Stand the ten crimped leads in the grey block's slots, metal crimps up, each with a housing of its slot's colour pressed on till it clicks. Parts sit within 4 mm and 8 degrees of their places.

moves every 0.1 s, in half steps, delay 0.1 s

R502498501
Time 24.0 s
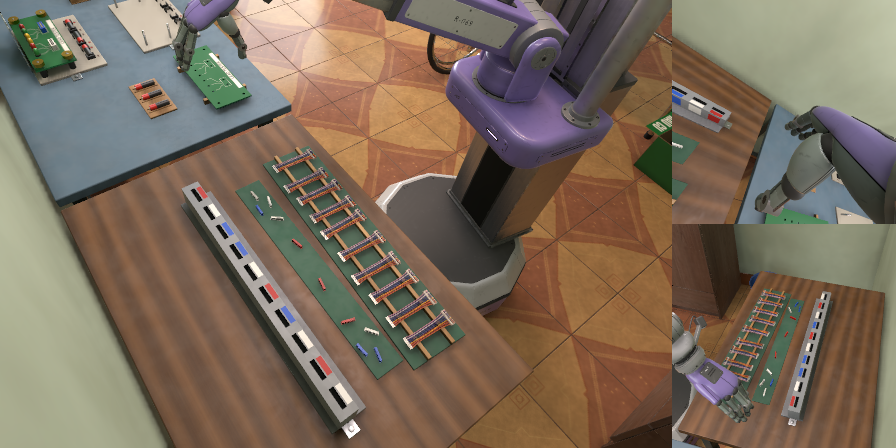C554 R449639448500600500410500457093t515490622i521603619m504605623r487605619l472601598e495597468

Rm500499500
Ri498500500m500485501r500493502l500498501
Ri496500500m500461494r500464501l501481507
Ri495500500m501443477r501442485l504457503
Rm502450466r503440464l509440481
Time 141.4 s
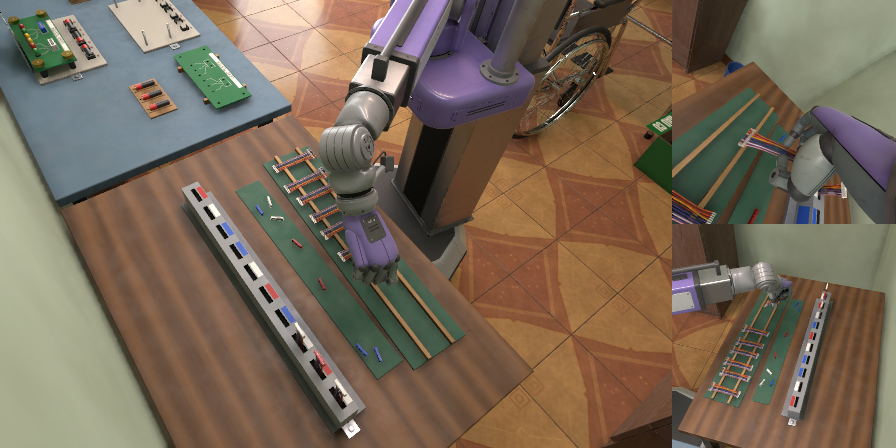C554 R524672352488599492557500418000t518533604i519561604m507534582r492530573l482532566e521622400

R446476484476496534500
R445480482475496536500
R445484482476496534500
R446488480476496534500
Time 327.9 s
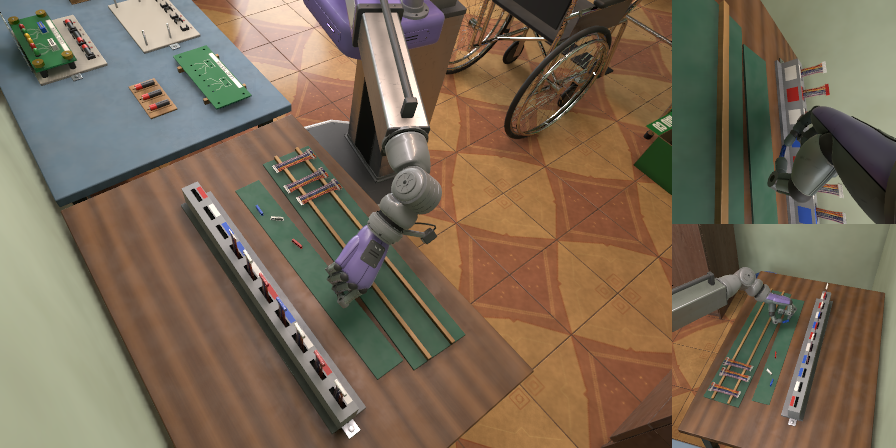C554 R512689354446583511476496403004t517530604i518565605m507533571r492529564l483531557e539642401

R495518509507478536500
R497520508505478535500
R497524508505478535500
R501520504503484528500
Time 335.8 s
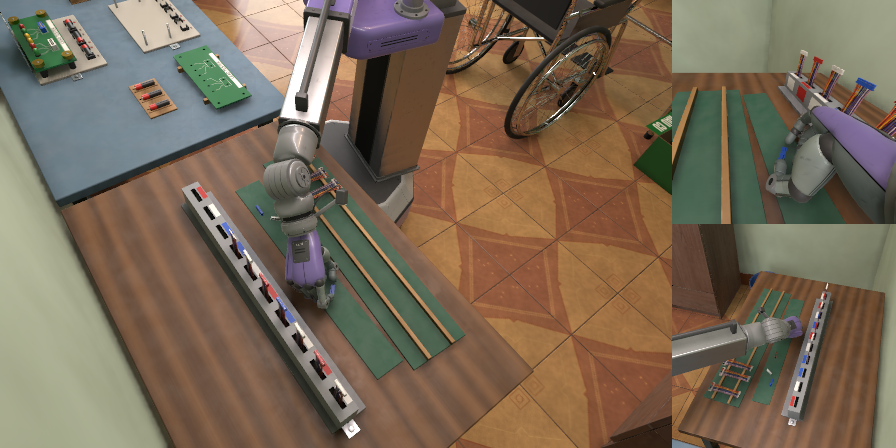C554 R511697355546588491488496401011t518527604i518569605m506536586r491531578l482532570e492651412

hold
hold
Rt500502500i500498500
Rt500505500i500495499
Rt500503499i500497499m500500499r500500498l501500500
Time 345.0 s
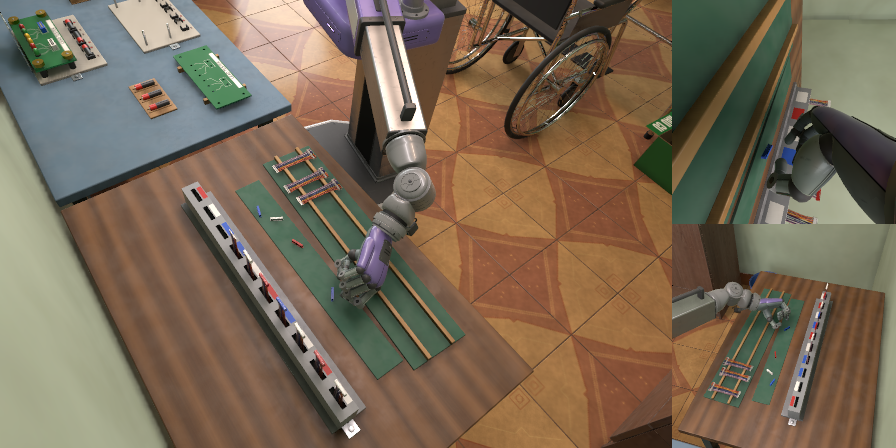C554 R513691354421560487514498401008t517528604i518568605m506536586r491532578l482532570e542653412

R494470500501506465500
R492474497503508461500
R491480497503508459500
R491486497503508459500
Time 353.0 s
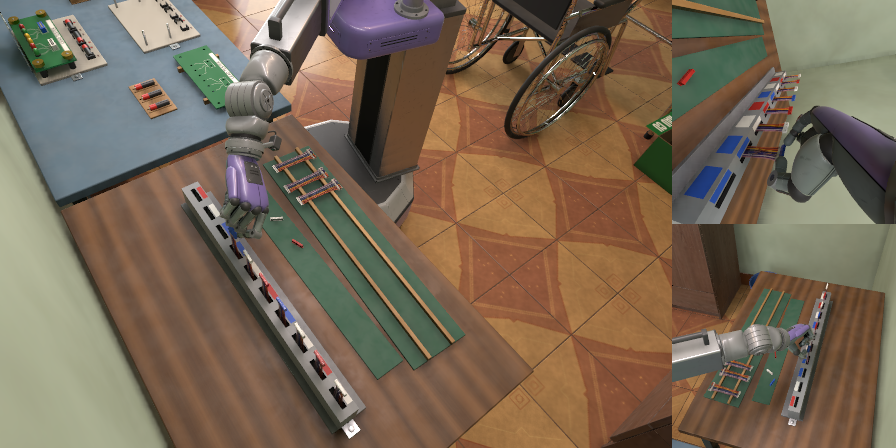C554 R465671368451576457556490418003t518530604i519564605m507532570r492529564l483531556e478631435

R500498500
hold
hold
hold
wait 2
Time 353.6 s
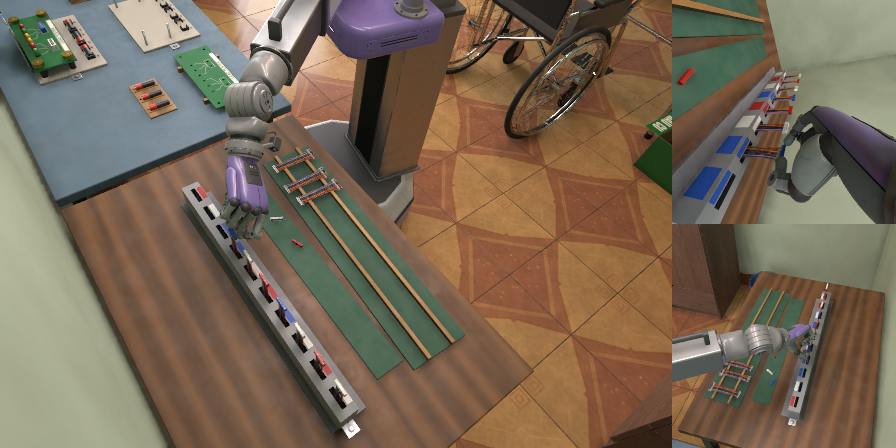C554 R465671368452576457556490418003t518530604i519564605m507532570r492529564l483531556e478631435

hold
hold
hold
R500496500
R501496498
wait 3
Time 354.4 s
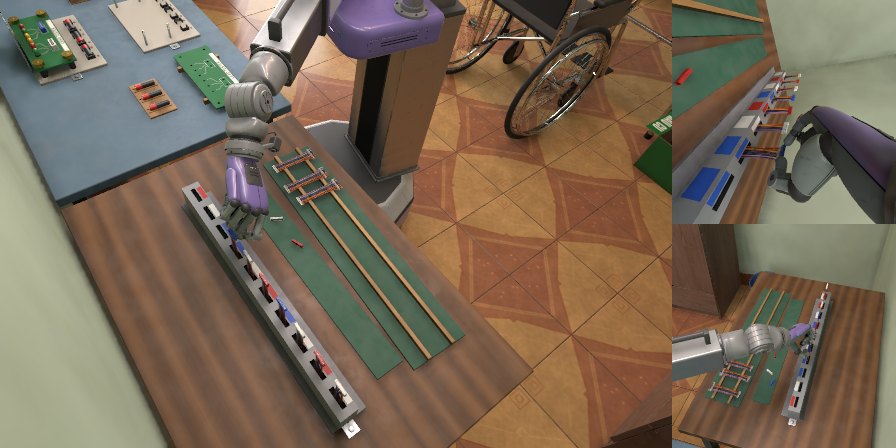C554 R465671367452576457556490418003t518530604i519564605m507532570r492529564l483531556e478631435

R499498502501500496500
R499498502505500491500
R497498503508500488500
R495496503511500485500
R496496501512500483500
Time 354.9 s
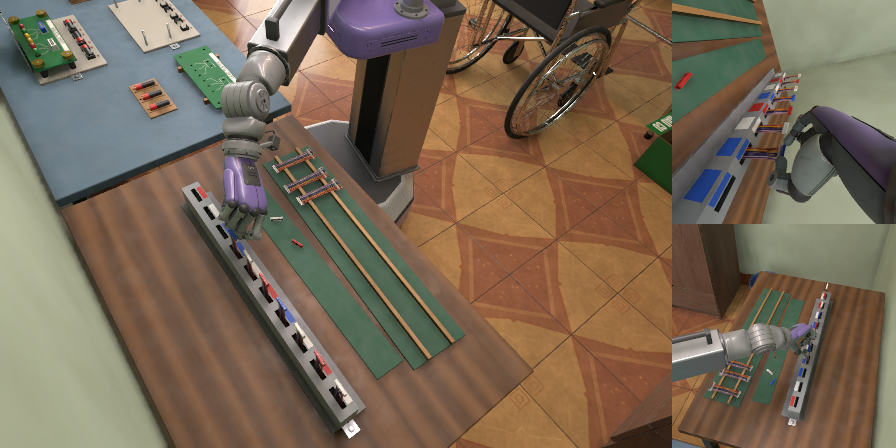C554 R465671368455580460556490418003t518530604i519564605m507532570r492529564l483531556e476630434

R496494501513500481500
R497496501515500480500
R496496501515500480500
R496498499516500478500
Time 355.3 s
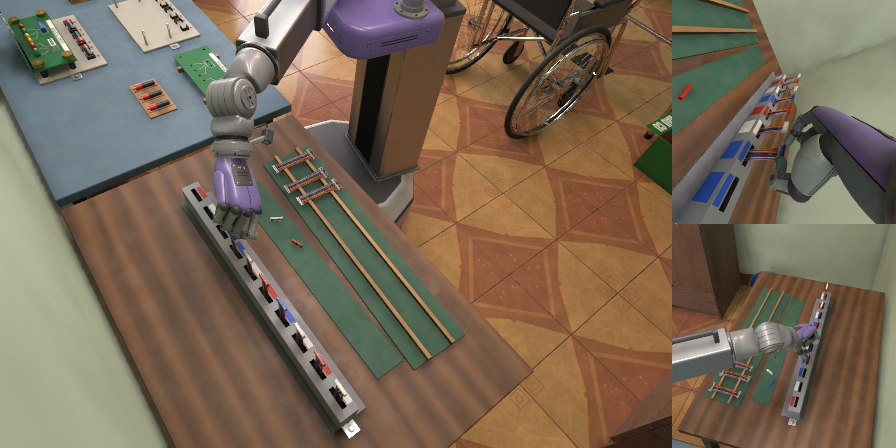C554 R464671368464587466555490417003t518530604i519564605m507532570r492529564l483531556e472627430

R496496499516500478500
R498496499516500478500
R498496499516500478500
R496498499516500478500
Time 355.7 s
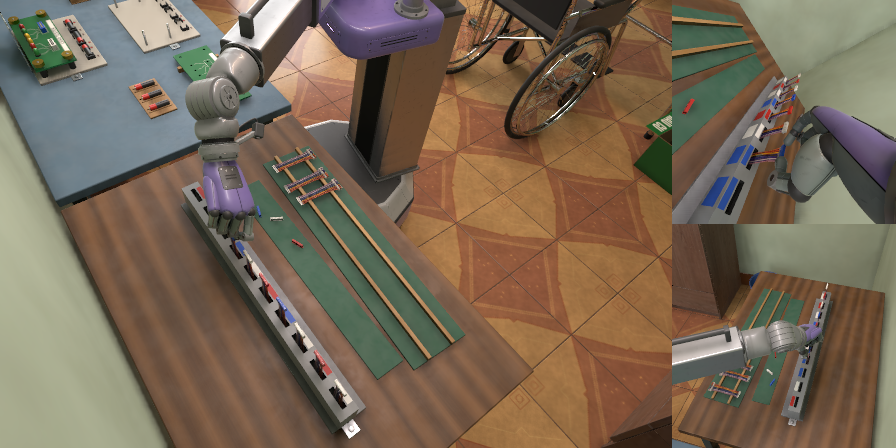C554 R464671368478595477553492416003t518530604i519564605m507532570r492529564l483531556e466624425

R496498501516500476500
R497498501516500476500
R497498501516500476500
R498498499516500478500
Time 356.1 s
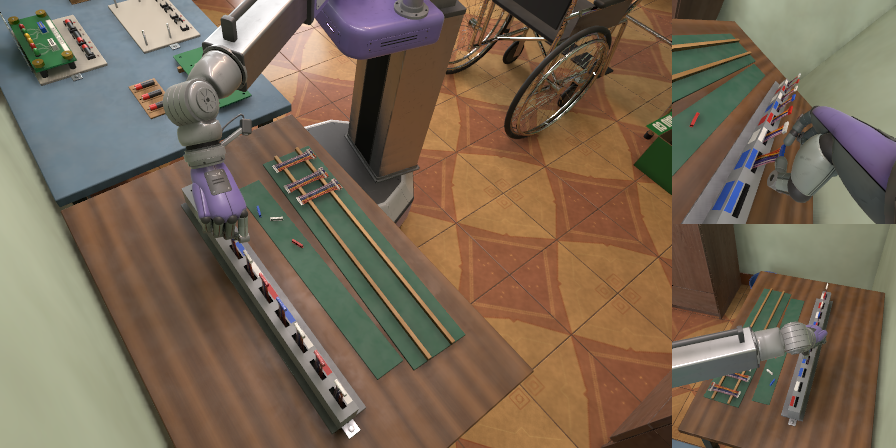C554 R464671368491599486552492415003t518530604i519564605m507532570r492529564l483531556e459623420

R496498499515500482500
R498498499508500488500
R499498502504500495500
hold
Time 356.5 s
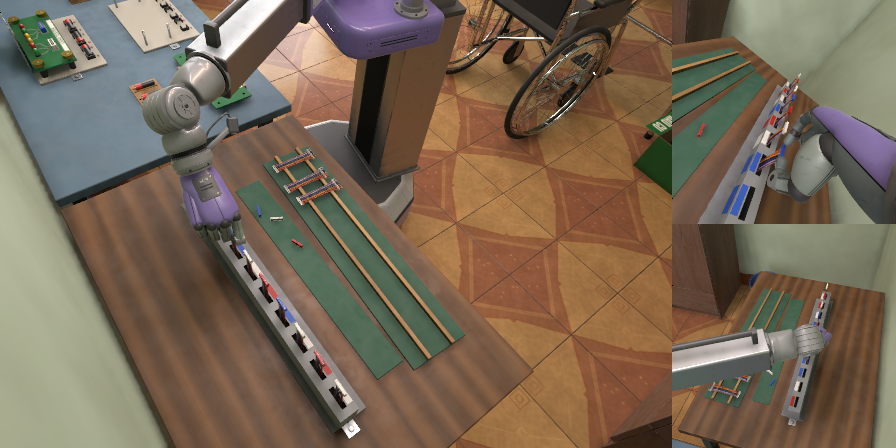C554 R464671367506600496551494414003t518530604i519564605m507532570r492529564l483531556e454623415

hold
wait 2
R501502503
R501506503
R501510503
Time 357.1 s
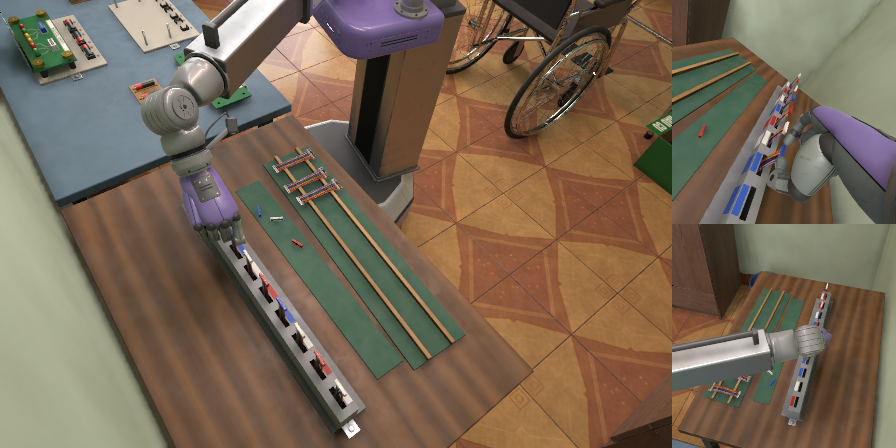C554 R464671368506600497551494414003t518530604i519564605m507532570r492529564l483531556e453623415

R499512502
R499516502t499506497i501492496
R499518502t499508497i501490495
R499518502t500510496i502487495
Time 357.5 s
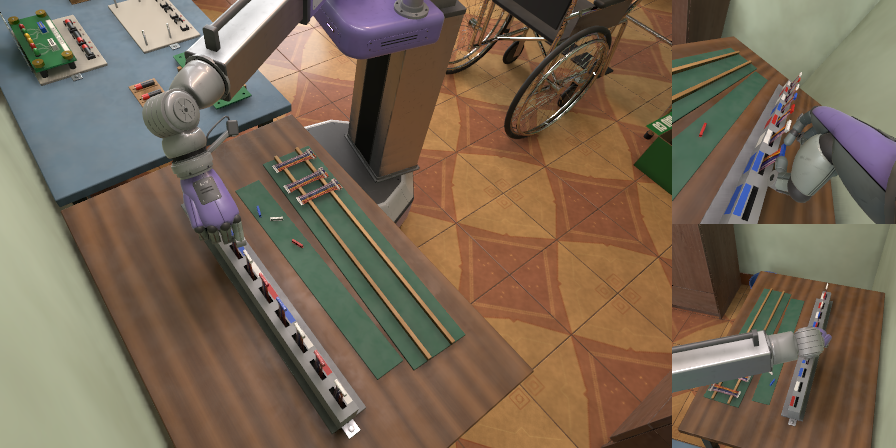C554 R464673368506600497551494414003t518530604i519565604m507532570r492529564l483531556e453624415

R499516502t500513494i502485493
R499508502t502515493i503483492
R499502502t502516493
R499494502
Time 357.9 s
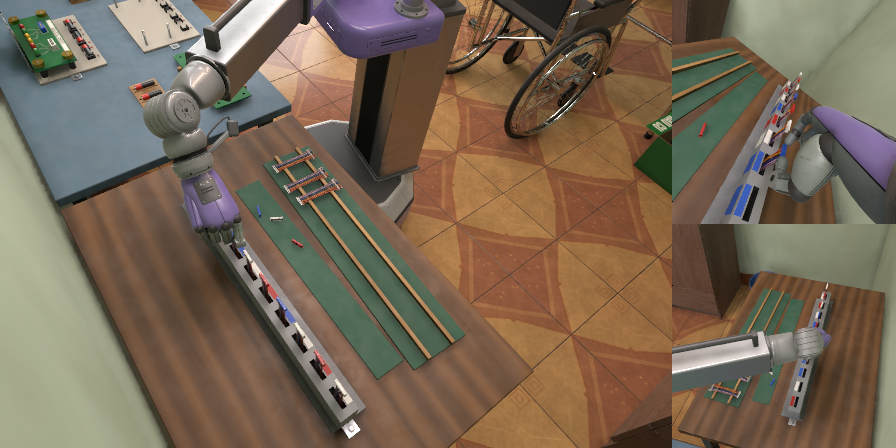C554 R464673368506600496551494414003t518530604i518565603m507532570r492529564l483531556e453625415

R499488502
R499480502t501515493i503484492
R499474502t500513493i502486493
Rt501511494i499488493
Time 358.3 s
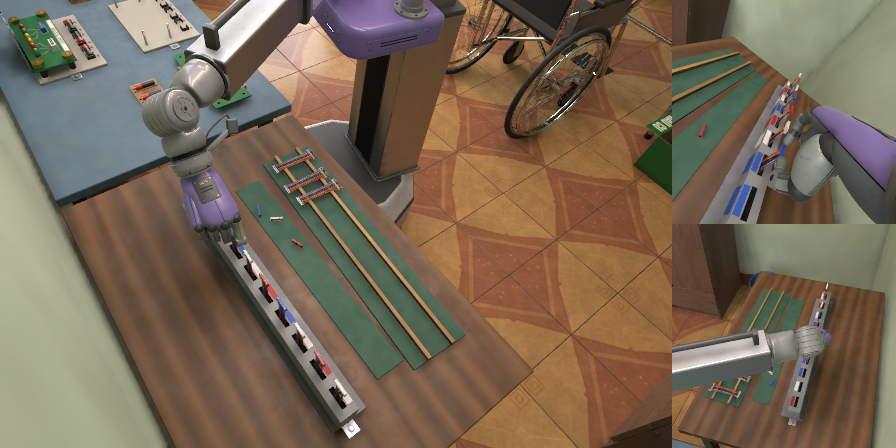C554 R464672368506600497551494414003t518530605i519564605m507532570r492529564l483531556e454623415

R501490503t501509496i496491495
Rt502507497i499492496
Rt501506497i500494497
Rt501504497i501495497
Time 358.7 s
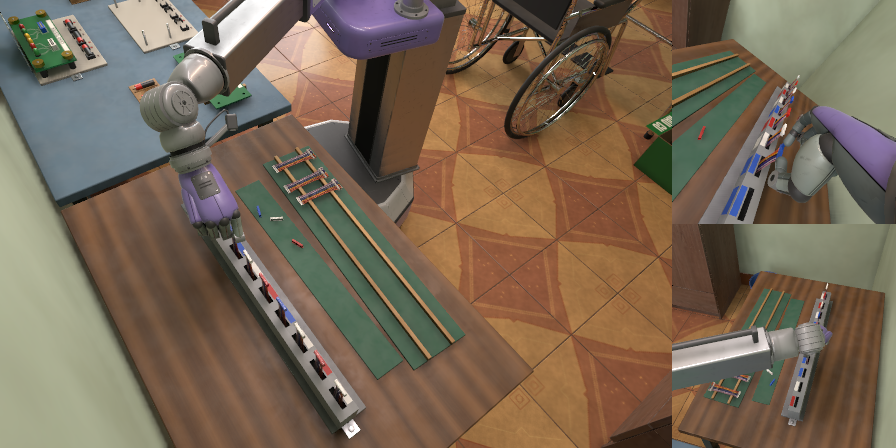C554 R464669368506600497551494414003t517530605i519564605m507532570r492529564l483531556e454621415

Rt501503498i501496498m500500501l501500502
Rt501502498i501497498m500500502r500501500
R499496502t500501500i500499500m500500501r500501500l500500501
R501492503t499500500i499500500m500500499r500500499l500500499
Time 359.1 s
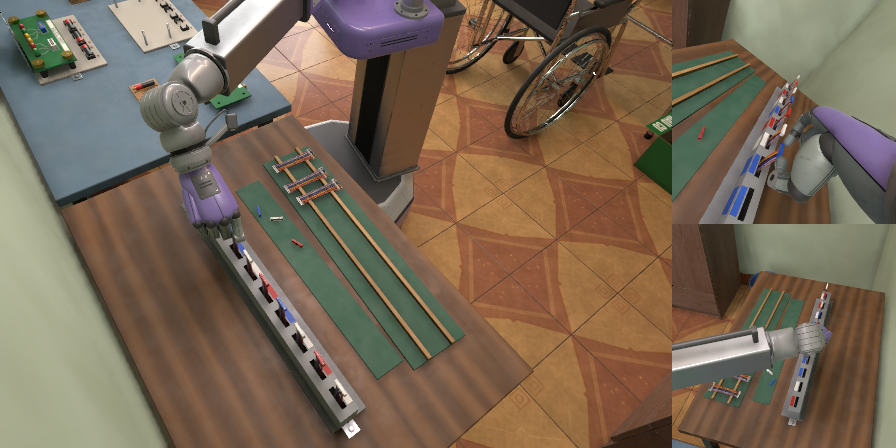C554 R464669368506600497551494414003t518530604i518564605m507532571r492529565l483531557e454621415

R503488505499496504500t499499500i499501500r500499499l500500499
R504484506497490508500t500498500
Rt500497500i499503500m500500504r500500503l500500503
R501492503t500497500i499504500m499502510r499501507l500500504
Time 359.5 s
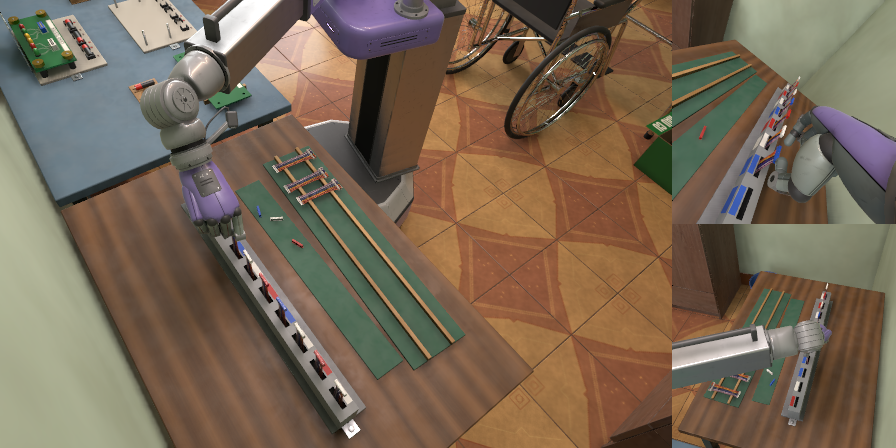C554 R464668368504600496553495416004t517529604i518565605m507532570r492529564l482531556e454619415

Rm499502511r499501506l500500506
Rm500501507r499502509l500501509
Rm500501505r500502507l500501509
Rm500501503r500501504
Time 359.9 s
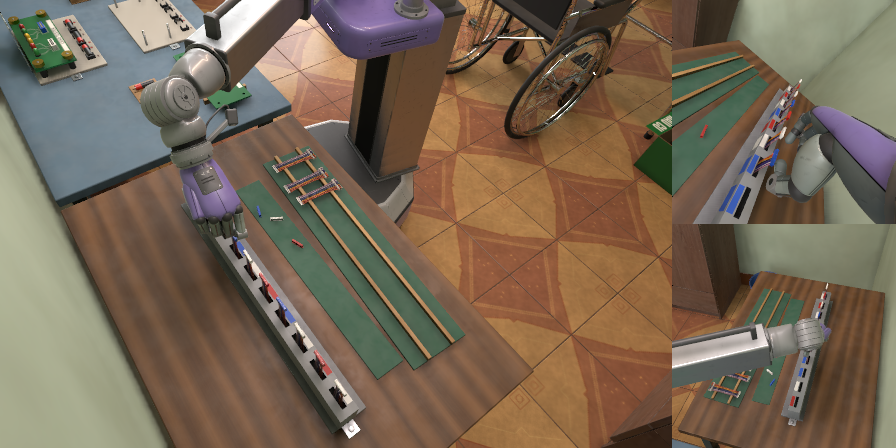C554 R464667368503600496555495417010t517527604i517569605m506534580r491529571l482531562e454619415

Rm500501503r500501502l500501504
Rm500501503
Rm500501503
Rm500501502
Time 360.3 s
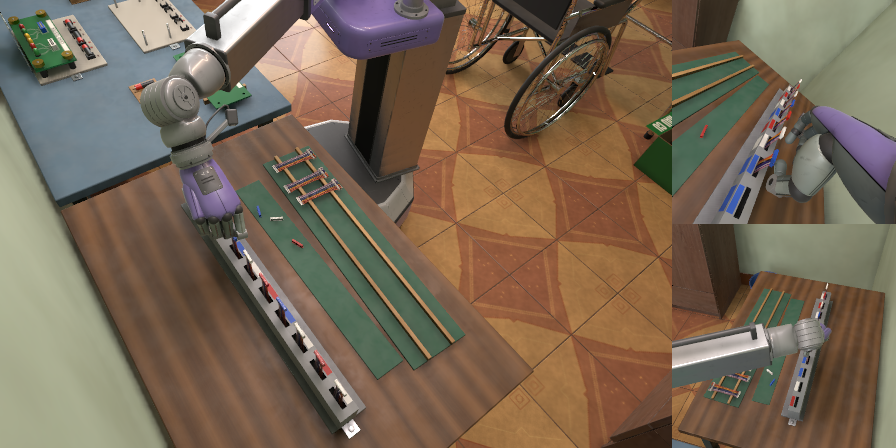C554 R464667368503600496555495417010t517526604i517569605m507535584r491531578l482532569e454619415

Rm500501501
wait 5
R501508503
R501520503501500503500
R501524503
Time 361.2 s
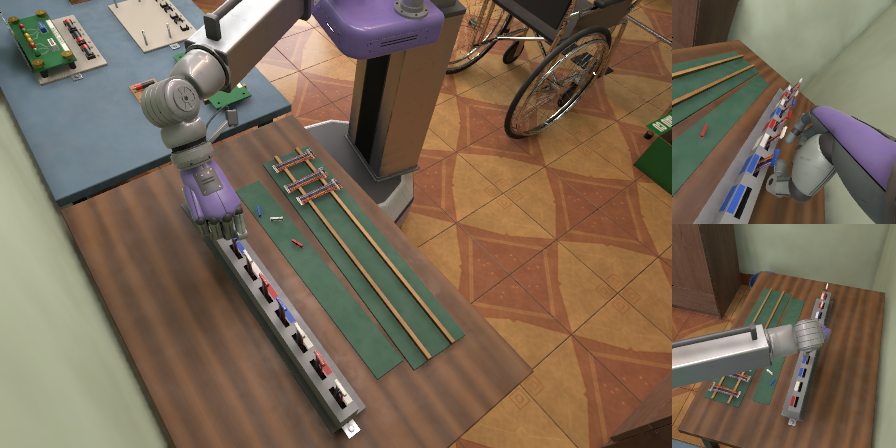C554 R464668368503600496555495416011t517526604i517569605m507536587r491532578l482532570e454619415

R501520503
R501512503
R501508503
hold
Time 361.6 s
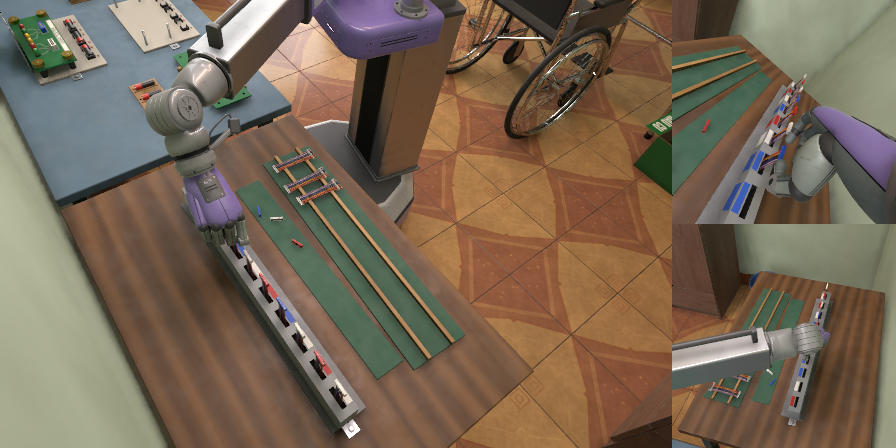C554 R465672368502600497555496416011t517526604i517569605m507536587r491532578l482532570e455623415

hold
Rt500502500i500498500
Rt500505500i501495500
hold
Rt500502499i500498499m500500499r500499499
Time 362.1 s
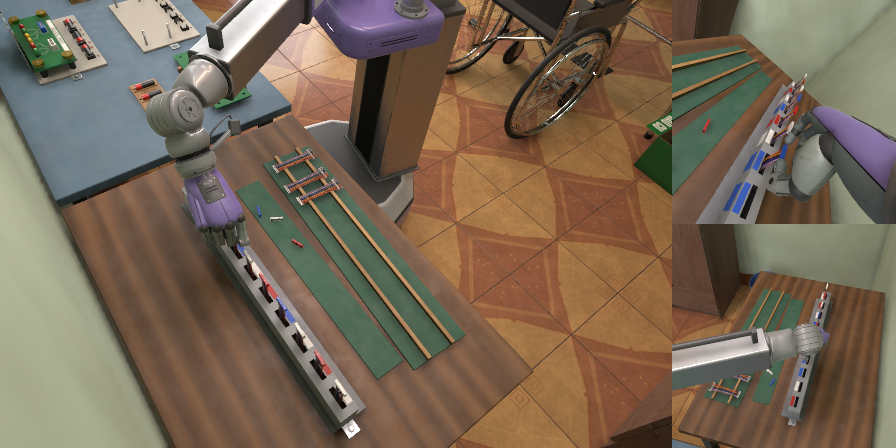C554 R465673368502600497555496416008t517528604i518567605m507536587r491532578l482532570e455623415

Rt500502498i500498498m500499496r500499496l501499497
R499498502m500498496l501499496
R499496502t500502499i500497499m500498496r500499496
Rt500503499m500498496r500499496l501499496
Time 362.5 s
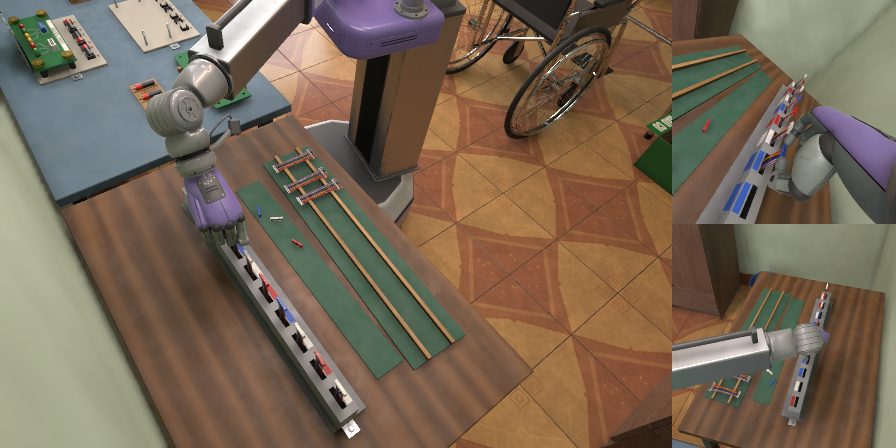C554 R465673368502600497555496416005t517530604i518565604m507535583r491531576l482532567e455623415

Rm500499496r500499496
Rm500499496r500499496l501500497
Ri501496499m500500497r500499496
Rm500500497r500500496
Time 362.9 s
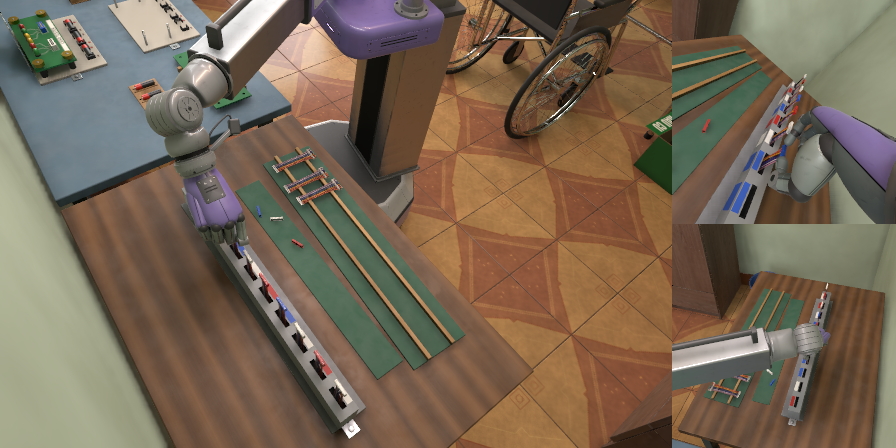C554 R465672368502600497555496416003t517530604i518565605m507533578r492529571l483531562e455623414

R501496503499502497500t501506498i501494497
R499492502500506494500t501509496i501491495m500500497r500500496l501500499
R499486502501506492500m500499496r500499496l501500498
R499480502m500499496r500500496l501500497
R501482503m500500497r500500496
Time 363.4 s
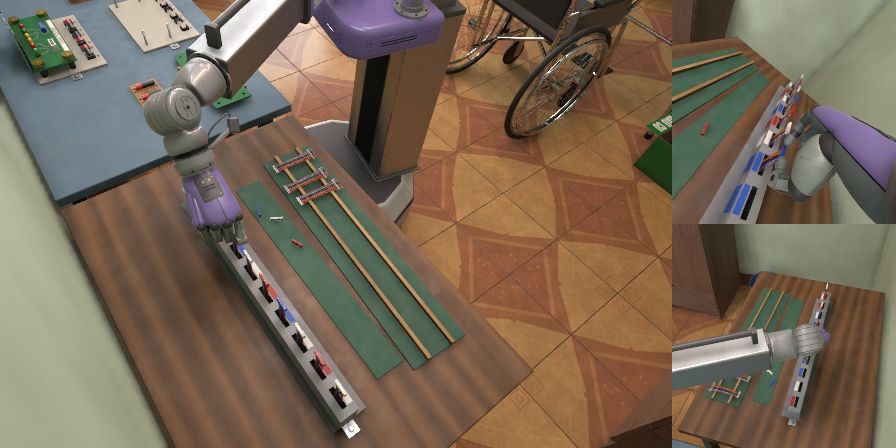C554 R465672368504600497553495415003t518530604i518565605m507533575r492529568l483531560e454623415

R501488503m500500498r500500496
hold
hold
hold
